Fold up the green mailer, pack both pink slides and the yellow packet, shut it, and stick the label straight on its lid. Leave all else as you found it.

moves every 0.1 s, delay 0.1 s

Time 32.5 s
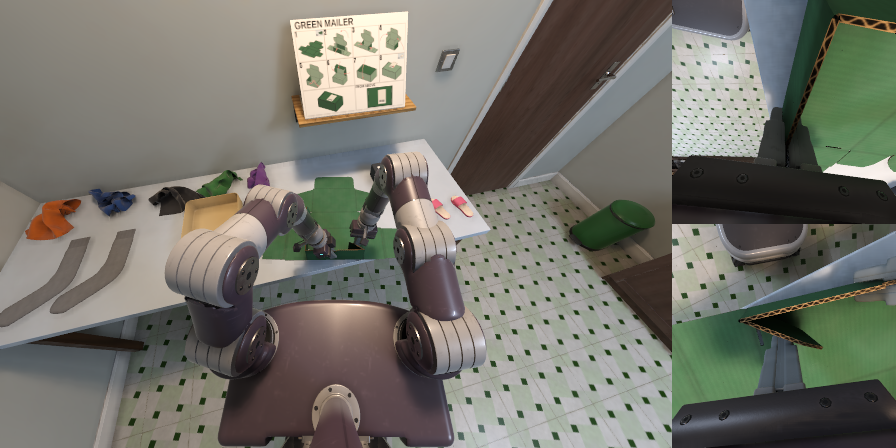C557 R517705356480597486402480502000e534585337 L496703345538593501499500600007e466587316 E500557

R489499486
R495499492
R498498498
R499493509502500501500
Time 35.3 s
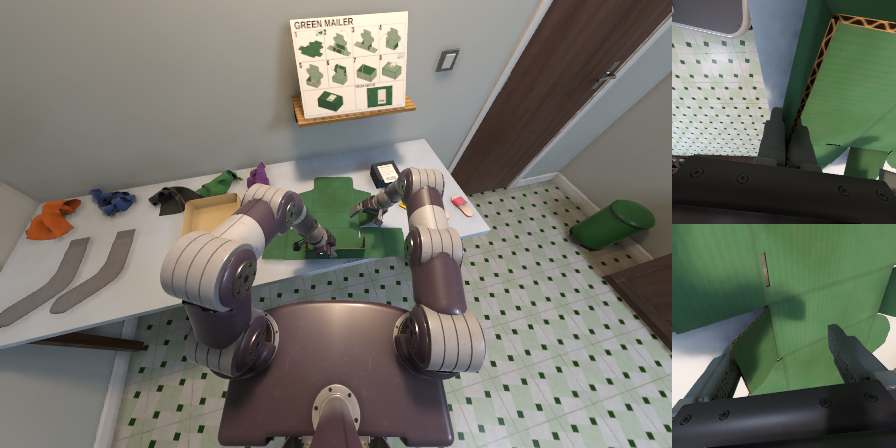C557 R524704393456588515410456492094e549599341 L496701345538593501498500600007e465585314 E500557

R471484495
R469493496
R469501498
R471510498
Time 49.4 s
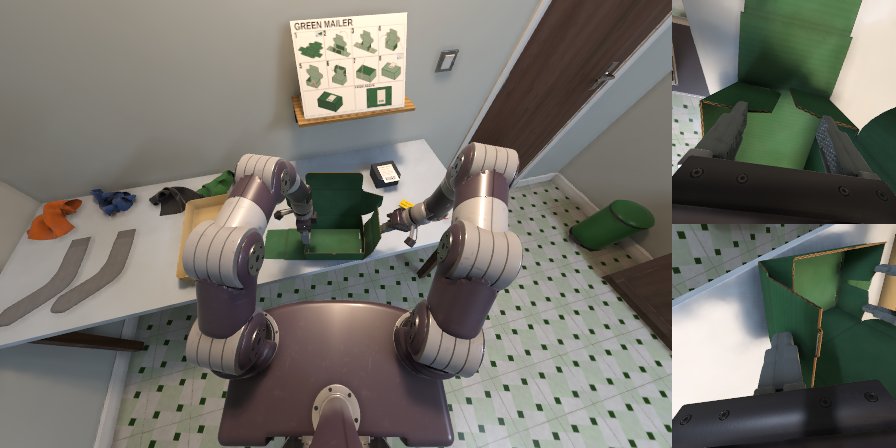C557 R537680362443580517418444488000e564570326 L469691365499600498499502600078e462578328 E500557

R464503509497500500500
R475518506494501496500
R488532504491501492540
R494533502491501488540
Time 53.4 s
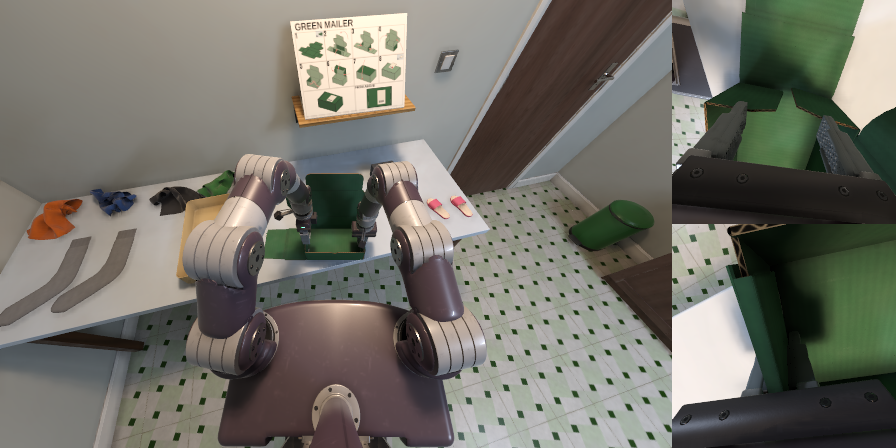C557 R525713366500600501400500500013e530591340 L469692365500600498499502600080e462578329 E500557

hold
R498517499
R498518499
hold
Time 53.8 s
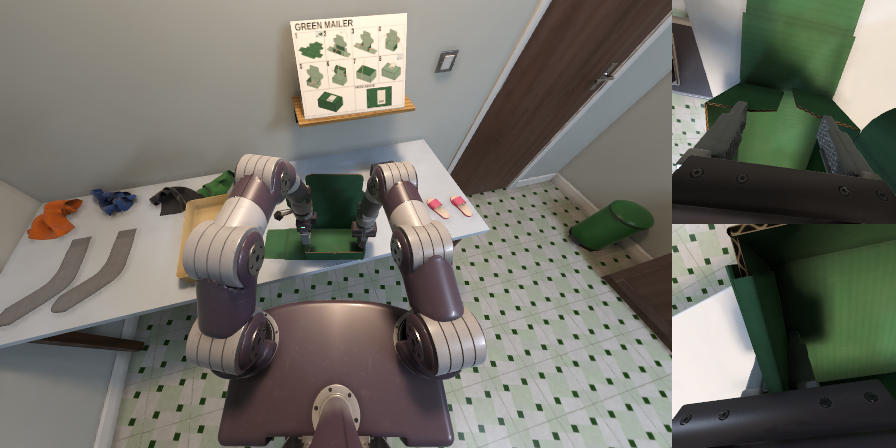C557 R525713367500600501400500500013e530591340 L469692365500600498499502600080e462578329 E500557

R499519499
hold
hold
R500501502 L500501503500500500500
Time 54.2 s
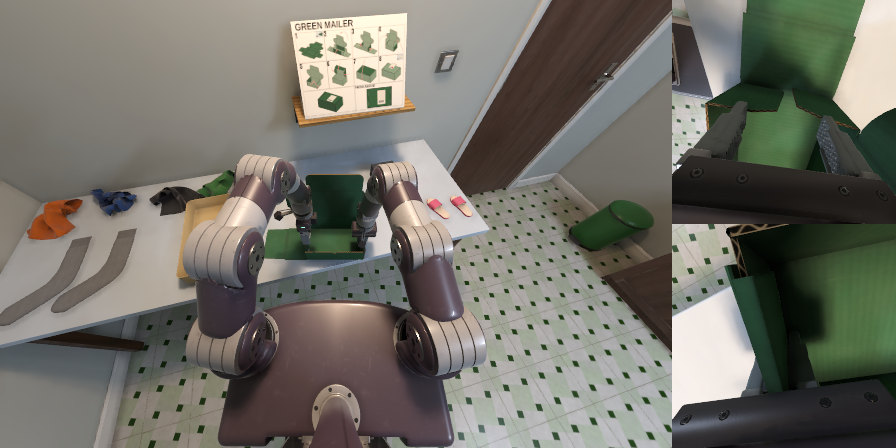C557 R525713367500600501400500500013e530592340 L469692365500600497499503600080e462578329 E500557

hold
hold
R499501498500501500500
hold
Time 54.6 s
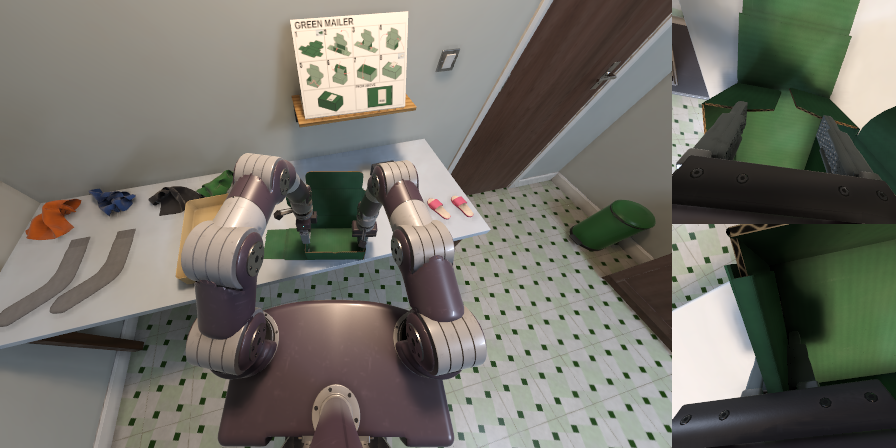C557 R526713366500600501400500500013e530591338 L470691364500600498499502600080e462577327 E500557

hold
R500501499
R500500499
hold
R500500499499500500511
hold
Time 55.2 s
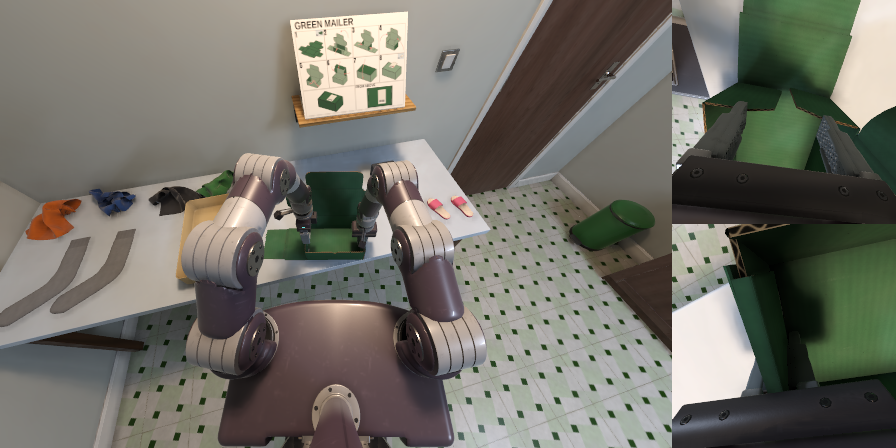C557 R526713365500600501400500500013e530591338 L470691364500600498499502600080e462577327 E500557

hold
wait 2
R500500500500500500476
hold
hold
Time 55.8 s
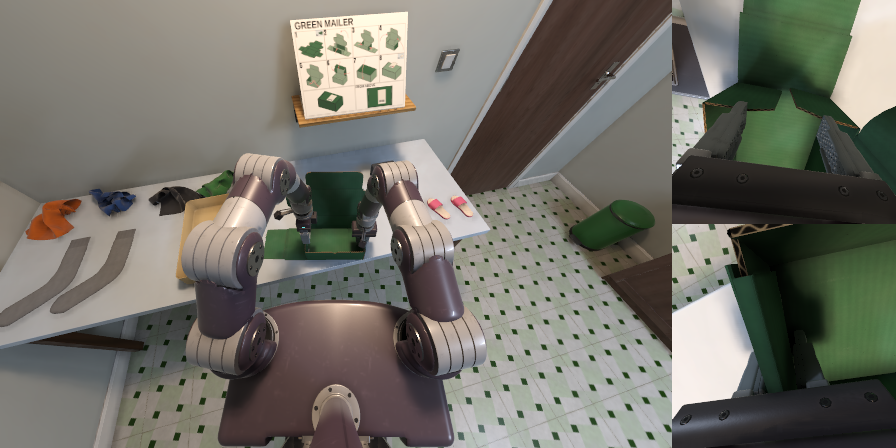C557 R526713365500600500400500500024e530591338 L470691364500600498499502600080e462577327 E500557

hold
hold
hold
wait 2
R500502499500500500510
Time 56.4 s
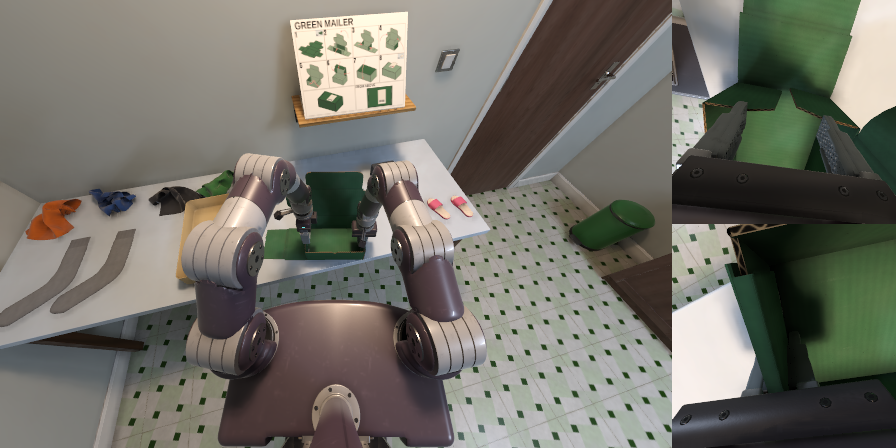C557 R526713366500600500400500500013e530591338 L470691364500600498499502600080e462577327 E500557

R500504499
R500506499
R500508499
R500510499
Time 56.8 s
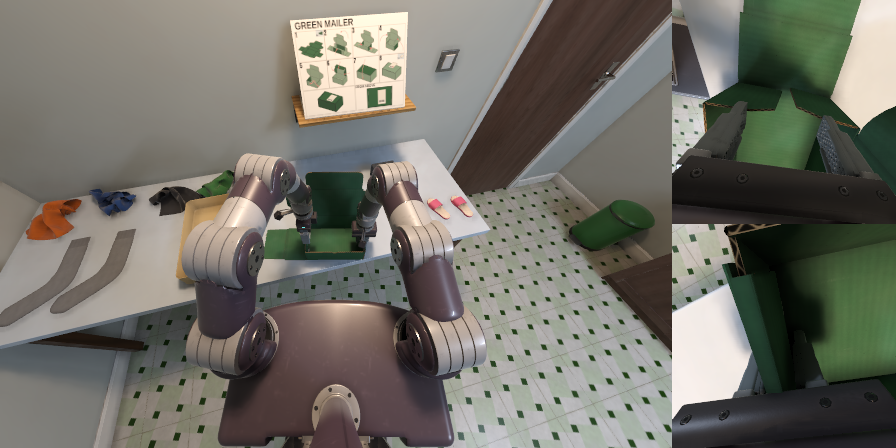C557 R525713366500600500400500500023e530592338 L470691364500600498499502600080e462577327 E500557

R500512500501500500490
R501513500
R501514499 L500502499
hold
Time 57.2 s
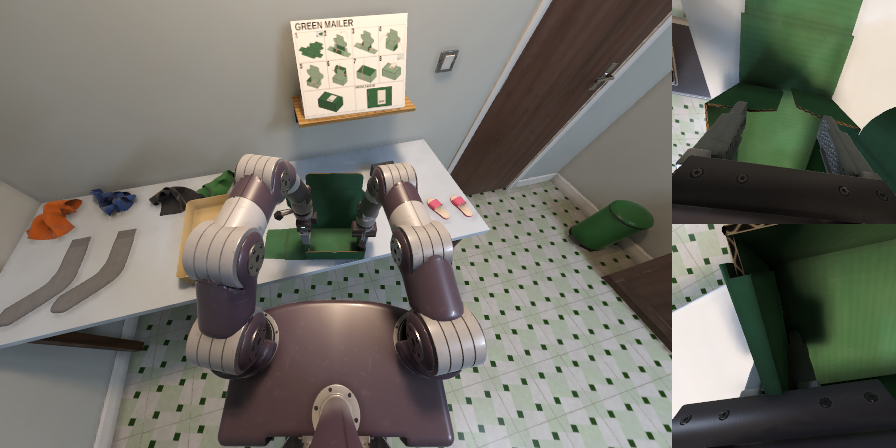C557 R526714367499600500400499500014e531592340 L470692365500600498500502600080e462578329 E500557

R500514499
hold
hold
R500511499 L502501501
R500507499 L504501501
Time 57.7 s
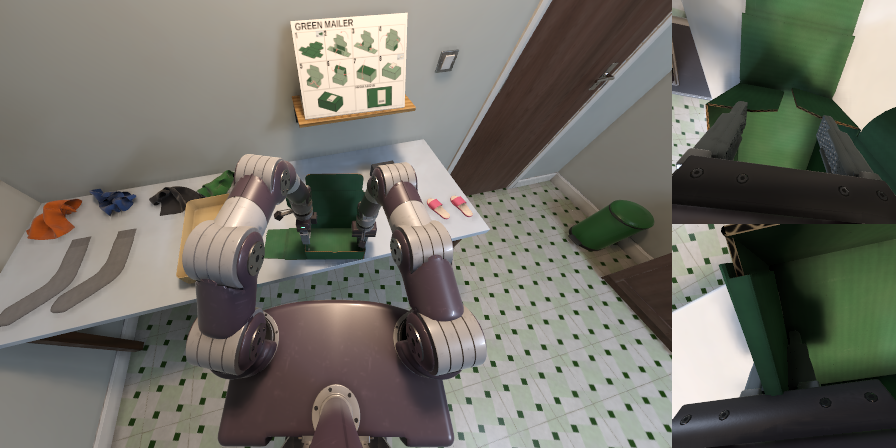C557 R526714367500600500400500500014e530592340 L470692365500600498500502600080e462578329 E500557

R500504499 L506501501
R500501499500500500493 L506499500499499499500
R500501499501500500493 L499489498501493497500
R500501500501500500493 L489479496502487495500
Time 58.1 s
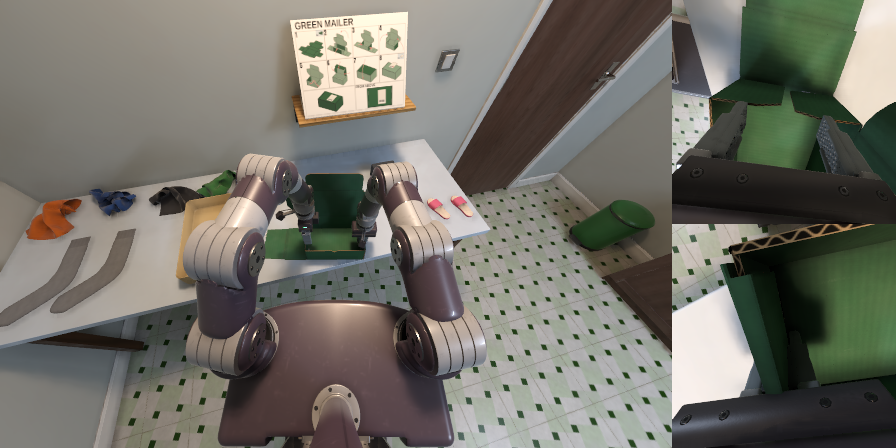C557 R525713366500600500400500500014e530592338 L471691364500600498498502600080e463577327 E500557

L484479492503483494500
L483486490502482494489
R500501499 L483491490502483495500
R500500499 L484493489501483495480
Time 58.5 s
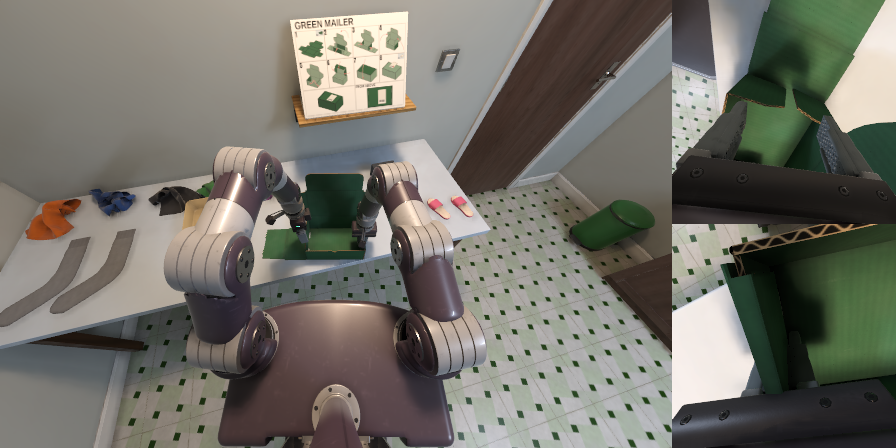C557 R526713366500600500400500500013e530592338 L466684361508600502475500597080e456569322 E500557

R500496500501499500500 L484494488501482494500
R500490501501498500500 L484494489501482494492
R499483504500496500500 L484494488501483495500
R499478505500494500500 L484494488502483495491
